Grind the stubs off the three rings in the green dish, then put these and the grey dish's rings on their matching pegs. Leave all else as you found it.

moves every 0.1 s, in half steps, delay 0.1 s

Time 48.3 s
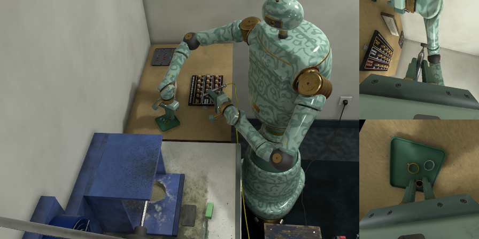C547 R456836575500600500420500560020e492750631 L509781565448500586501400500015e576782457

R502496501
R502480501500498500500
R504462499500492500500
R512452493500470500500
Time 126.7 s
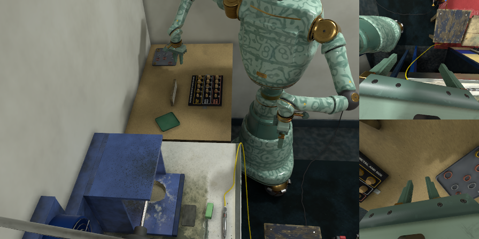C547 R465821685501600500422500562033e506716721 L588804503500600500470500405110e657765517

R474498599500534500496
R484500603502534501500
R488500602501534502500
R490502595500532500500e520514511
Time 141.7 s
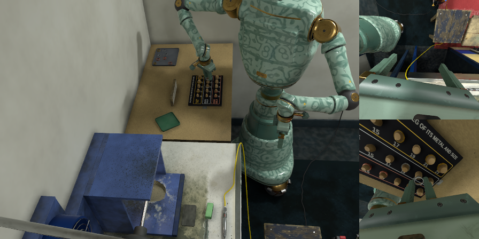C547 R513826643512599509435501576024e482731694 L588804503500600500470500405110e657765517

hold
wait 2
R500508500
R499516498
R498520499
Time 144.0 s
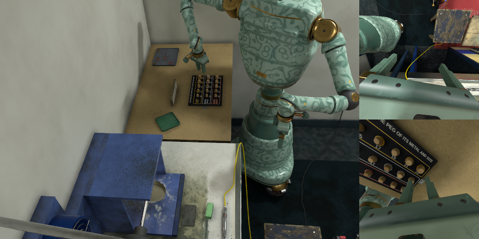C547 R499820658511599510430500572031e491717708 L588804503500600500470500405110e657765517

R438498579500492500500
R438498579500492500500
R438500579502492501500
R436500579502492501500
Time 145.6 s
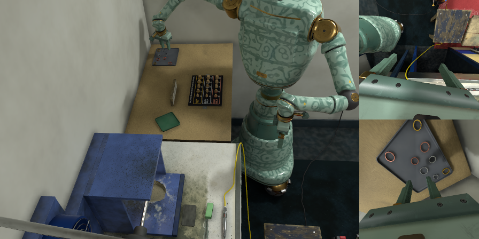C547 R446821723509599512416501555037e495716711 L588804503500600500470500405110e657765517

R491514512
hold
R502500501
hold
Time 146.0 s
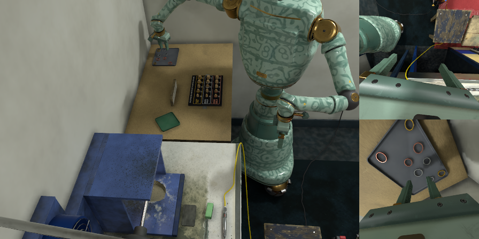C547 R444824725508599512416500554037e492720708 L588804503500600500470500405110e657765517

hold
hold
hold
R502514501
R502530501
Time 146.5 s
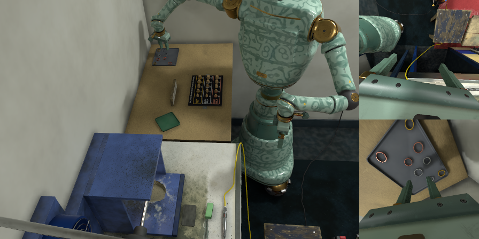C547 R444824725508599512416500554037e492720708 L588804503500600500470500405110e657765517

R500538500
R499538498
R500532500
R500524500
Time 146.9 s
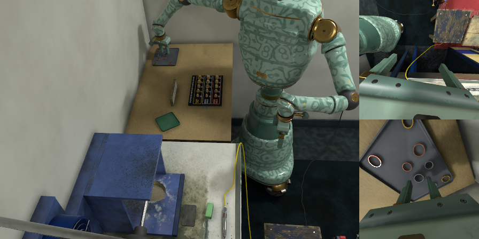C547 R444833725508599512416500554037e487726702 L588804503500600500470500405110e657765517

R500514500
R500504500
hold
R502498501500500500463
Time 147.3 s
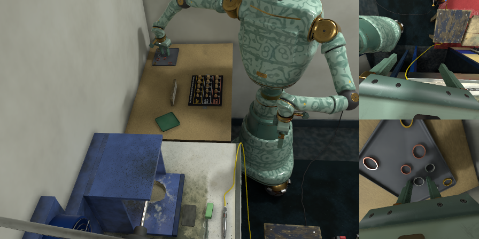C547 R444835725508599513416500554037e486728701 L588804503500600500470500405110e657765517

hold
R500500500
hold
R500496500
R502482501
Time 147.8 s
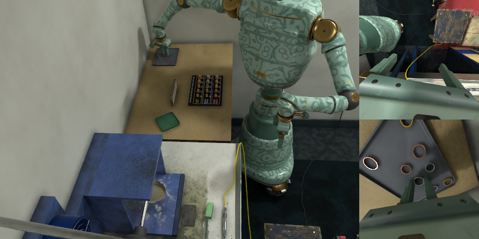C547 R444835725508599513416500554026e486728701 L588804503500600500470500405110e657765517

R505464497
R519446482
R534438465
R549454447500498500500
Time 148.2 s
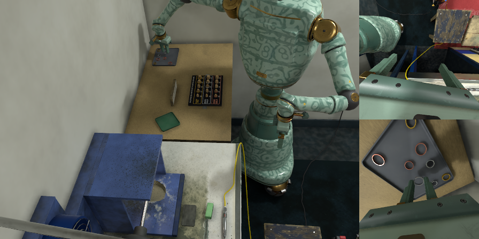C547 R447826722508599513416500554026e494717711 L588804503500600500470500405110e657765517

R564480430
R570496423
R571500423500498500500
R573502424
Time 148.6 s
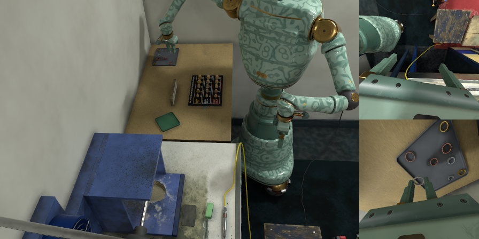C547 R461822708507599513415499553026e500709715 L588804503500600500470500405110e657765517

R573500424
R572500422
R574502422
R571502423498498499500
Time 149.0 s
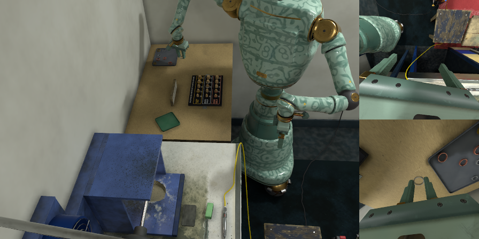C547 R477822691507599513415499552026e500707715 L588804503500600500470500405110e657765517

R571500425e489516493
R571500423e484524490
R571500423e477530484
R571500423
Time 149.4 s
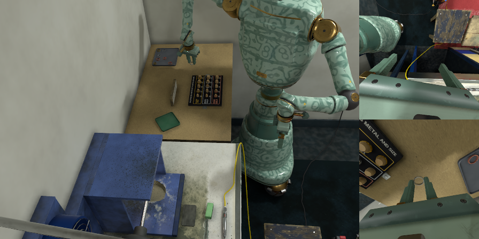C547 R493822674507599513414500551026e496712712 L588804503500600500470500405110e657765517

R569500425
R566502430500498500500
R560506437
R543516455
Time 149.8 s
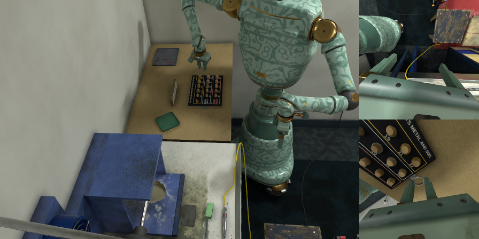C547 R508822658507599513414500550026e488723703 L588804503500600500470500405110e657765517

R525522474
R511514490
R503504497498500499500
hold
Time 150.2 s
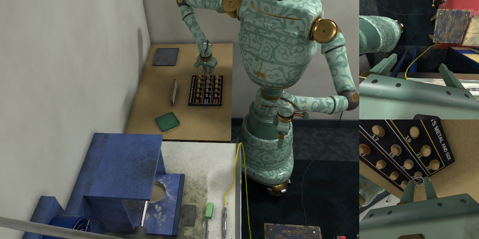C547 R513826653507599513414500550026e485728699 L588804503500600500470500405110e657765517

hold
hold
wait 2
R501508502
R501516502
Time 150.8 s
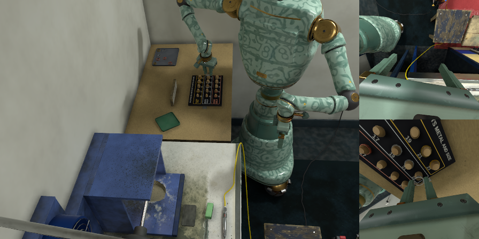C547 R513826653508599513414500550026e485728699 L588804503500600500470500405110e657765517

R500520500
R500520500
R500520500
R500516500500500500510
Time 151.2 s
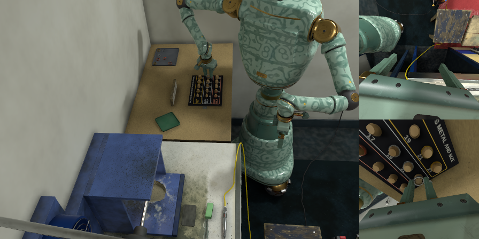C547 R514830653508599513414500550026e485730698 L588804503500600500470500405110e657765517

R502510501500500500506
hold
hold
hold
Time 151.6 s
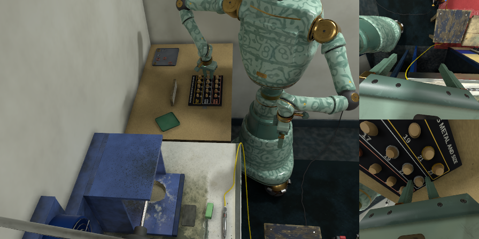C547 R514833653508599513414500550032e484731697 L588804503500600500470500405110e657765517

hold
R500496500
R499482502
R497466503
R487448511
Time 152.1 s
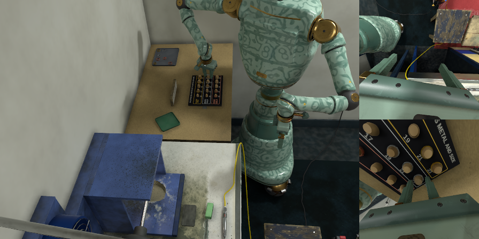C547 R513829654508599513414500550032e485729699 L588804503500600500470500405110e657765517

R473442526
R454462544
R435484560
R427496566e539458539
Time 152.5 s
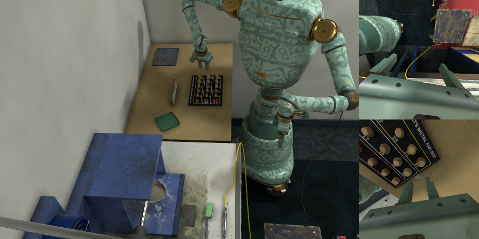C547 R505820661508599512414500550032e490719706 L588804503500600500470500405110e657765517

R427500568
R427500568502500501500
R427498568
R427498566
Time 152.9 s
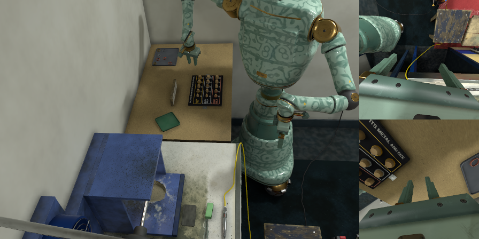C547 R488820675508599513414500551032e497711713 L588804503500600500470500405110e657765517

R427500566500500500500
R427500568
R427498568e503504503
R427498566e501510502
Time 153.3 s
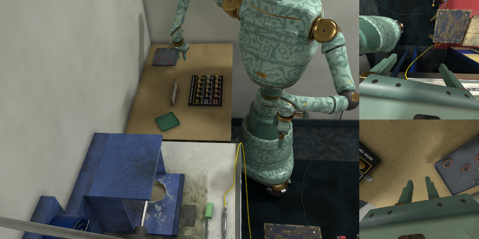C547 R469820691508599513414500551032e499708715 L588804503500600500470500405110e657765517

R427500566
R429500566
R429500566
R435502560501498498500
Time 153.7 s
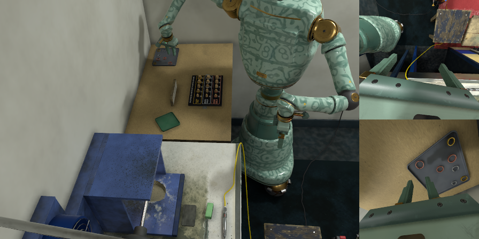C547 R453820706507599512414500551032e497712713 L588804503500600500470500405110e657765517

R443508553
R459516537
R476520521501500502500
R489512510
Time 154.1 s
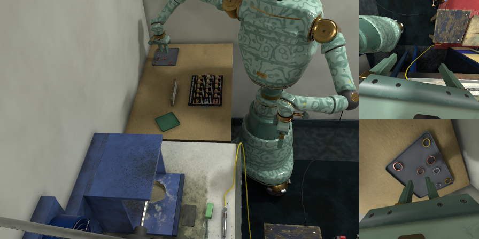C547 R443823714508599512414501550032e491718708 L588804503500600500470500405110e657765517

hold
hold
hold
hold
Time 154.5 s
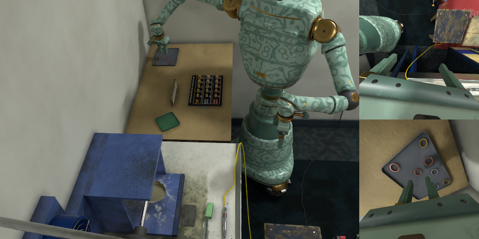C547 R443824715507599513414500550032e491719708 L588804503500600500470500405110e657765517

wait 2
R502516501
R502532499
R501538498
R501536498
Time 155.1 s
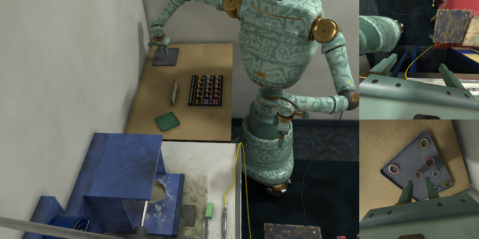C547 R443829714507599513414500550032e489722705 L588804503500600500470500405110e657765517

R502532501
R502526501
R500514500
hold
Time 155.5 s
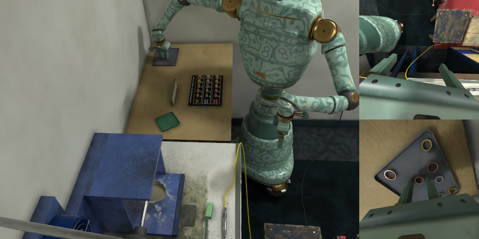C547 R443835714507599513414500550032e487726702 L588804503500600500470500405110e657765517

hold
R501500502500500500468
hold
R500500500
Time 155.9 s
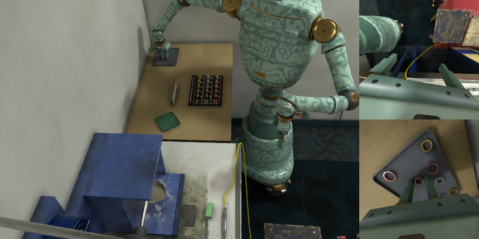C547 R443835714507599513413500550022e487726702 L588804503500600500470500405110e657765517

hold
R500496500
R502480499
R505462495
R520444480
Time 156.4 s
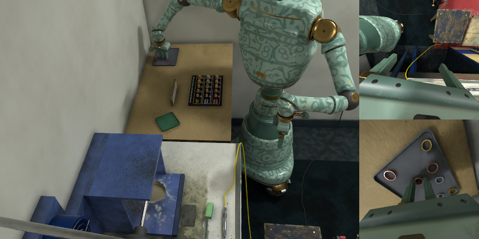C547 R443832714507599513413500550022e489722704 L588804503500600500470500405110e657765517

R536438464
R553456446e538460539
R568484429
R574498420
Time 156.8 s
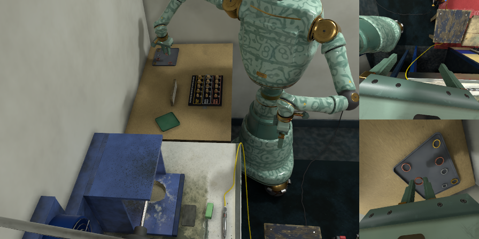C547 R451822707507599513413499550022e495714711 L588804503500600500470500405110e657765517

R574500420
R574500422
R576500423500502500500
R574500422e498510499
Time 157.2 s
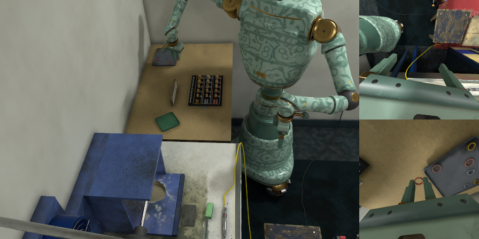C547 R469822688507599513414500550022e497710713 L588804503500600500470500405110e657765517

R574500420
R574500422
R574502422
R574500422
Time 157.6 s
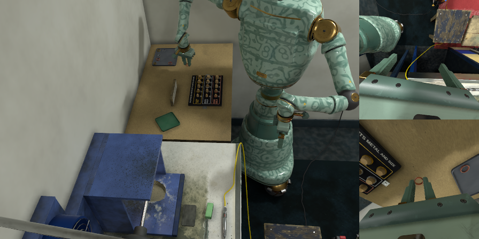C547 R486822670507599513414499551022e494715710 L588804503500600500470500405110e657765517

R574500422
R574500422498500499500
R574500422
R574500422498502499500
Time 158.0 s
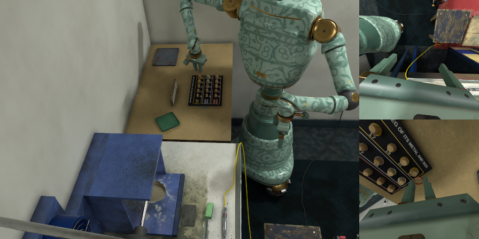C547 R503822653508599513414500551022e486725701 L588804503500600500470500405110e657765517

R571500423
R569502427e468564417
R563506434
R543514453
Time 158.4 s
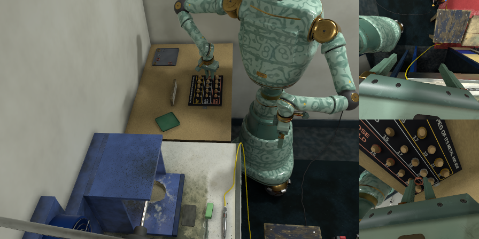C547 R519822637508599513414500551022e479739683 L588804503500600500470500405110e657765517

R527522474
R513516489
hold
hold
